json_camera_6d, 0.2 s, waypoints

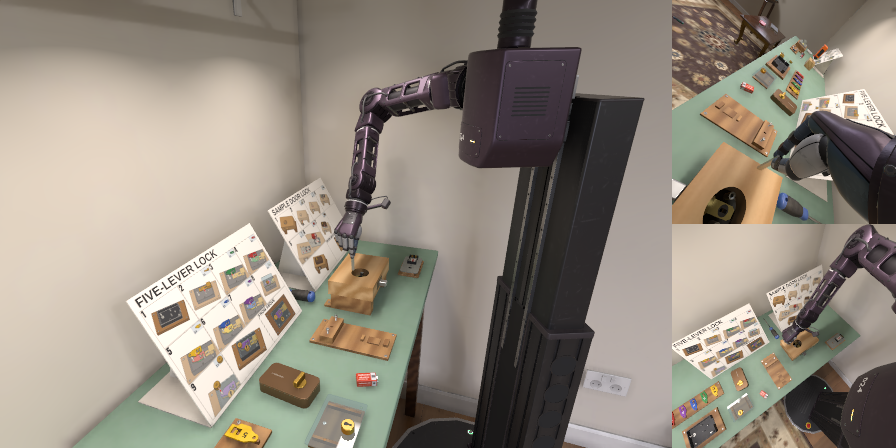R 45 84 1066, 1 93 37, -45 34 -83, 0, tips 13 32 104, 15 43 105, 5 37 53, -8 34 48, -18 34 43. Base. Camera 652, -2 -93 -37
{"arm": {"position": [0.045, 0.084, 1.066], "rotation": [0.893, 0.157, -0.422, -0.451, 0.340, -0.826], "gripper": 0.000, "thumb": [0.013, 0.032, 0.104], "index": [0.015, 0.043, 0.105], "middle": [0.005, 0.037, 0.053], "ring": [-0.008, 0.034, 0.048], "little": [-0.018, 0.034, 0.043]}, "base": [0.000, 0.000, 0.000]}

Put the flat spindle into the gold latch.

{"arm": {"position": [0.064, 0.085, 1.108], "rotation": [0.893, 0.154, -0.423, -0.449, 0.343, -0.825], "gripper": 0.000, "thumb": [0.016, 0.041, 0.101], "index": [0.016, 0.033, 0.102], "middle": [0.005, 0.038, 0.052], "ring": [-0.008, 0.034, 0.047], "little": [-0.018, 0.035, 0.042]}, "base": [0.000, 0.000, 0.000]}
